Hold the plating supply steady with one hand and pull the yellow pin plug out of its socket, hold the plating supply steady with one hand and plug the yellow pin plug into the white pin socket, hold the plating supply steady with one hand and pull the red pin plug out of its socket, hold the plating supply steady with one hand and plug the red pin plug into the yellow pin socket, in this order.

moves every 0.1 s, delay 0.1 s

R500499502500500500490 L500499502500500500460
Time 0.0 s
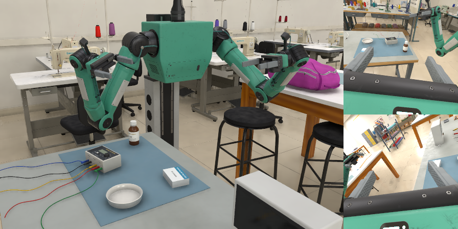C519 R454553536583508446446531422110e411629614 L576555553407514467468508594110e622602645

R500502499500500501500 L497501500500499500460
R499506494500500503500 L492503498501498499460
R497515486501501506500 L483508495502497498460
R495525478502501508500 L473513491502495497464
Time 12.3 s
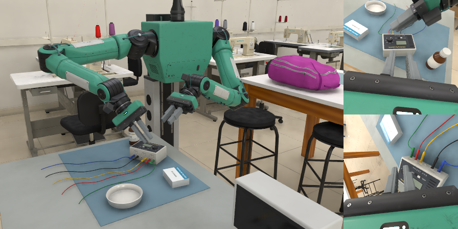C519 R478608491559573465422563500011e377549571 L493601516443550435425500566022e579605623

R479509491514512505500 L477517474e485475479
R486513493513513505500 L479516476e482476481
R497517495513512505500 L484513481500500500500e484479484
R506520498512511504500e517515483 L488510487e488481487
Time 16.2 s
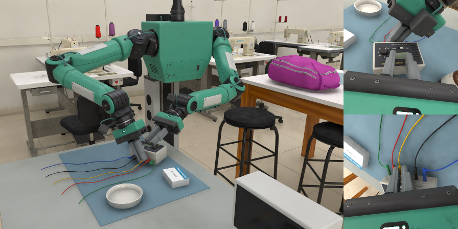C519 R474623486541589478422546542005e387559561 L480614502441546434425500567022e570591611

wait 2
R500500498
R499500496
R497500493
R495499490499501501500
R495500489500501502500
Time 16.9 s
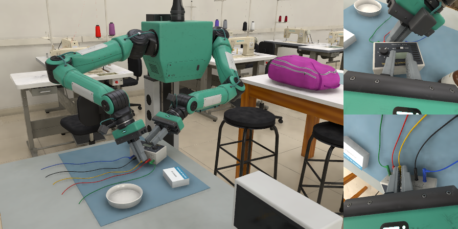C519 R474623486541589478422546542005e387559561 L480614502441546434425500567022e570591611

R496500493502501504500
R497502498505500509500
R498502500508500514500
R497502501510500517500
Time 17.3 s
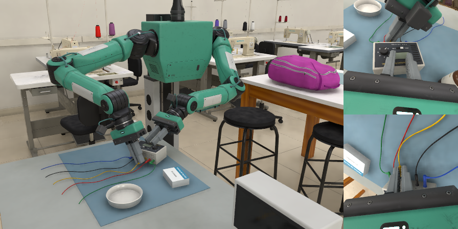C519 R472623483537591479421542544005e390560559 L480614502441546434425500567022e570591611

R497501502510500518500
R497501503509500518500 L504520499
R498501502509500518500
R498501502510500518500
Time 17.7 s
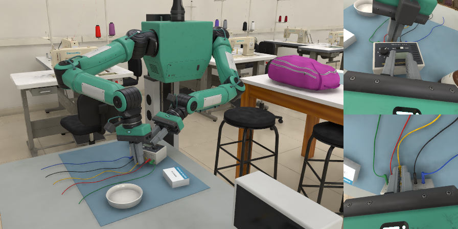C519 R471624483511599493413513548005e400562552 L480614502441546434426500567022e570591611

R498500502510500517500 L504520500
R498500503510500517500
R497499502510500518500
R498499502510500518500
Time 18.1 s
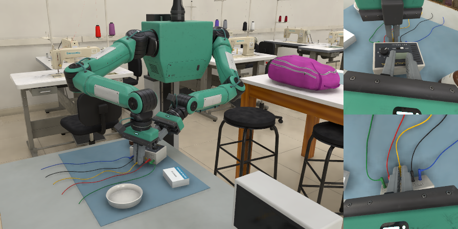C519 R470624484486599508414484548005e412564545 L480614502441546434425500567022e570591611

R498499502509500517500
R498499502508500514500e527495489
R499498501506500511500e521491491
Le498497498
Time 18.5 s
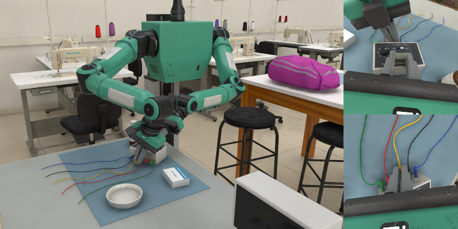C519 R469623485463591520421458544005e425563539 L480614502441546434426500567022e570591611

R500500500501499502500
hold
hold
hold
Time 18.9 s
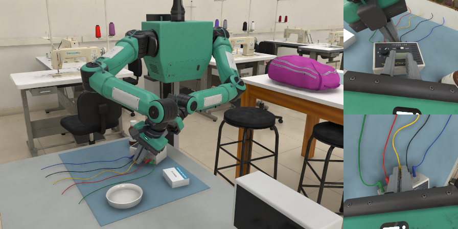C519 R469623485458588522423452542005e428562538 L480614502441546434425500567022e571590611

hold
R500501500
R500502500
hold
hold
R500500500
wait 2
R501499501e501496499
